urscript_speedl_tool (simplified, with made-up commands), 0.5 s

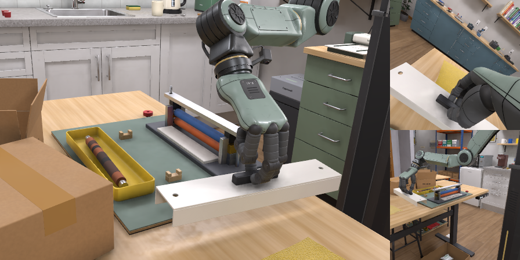R 124 316 647, 0 100 -1, 46 0 -89, 10, tips 19 42 148, 31 72 150, 8 72 149, -13 48 72. Base. Camera 421, 2 36 93, 100 -5 0

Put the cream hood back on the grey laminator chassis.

speedl(in_tool([0.027, -0.147, -0.109, 0.01, 0.00, 0.76]), a=5)
rq_move(255)
set_thumb([0.000, 0.000, 0.000])
set_index([0.000, 0.000, 0.000])
set_middle([0.000, 0.000, 0.000])
set_ring([0.000, 0.003, -0.008])
set_base([0.000, 0.000, 0.000])
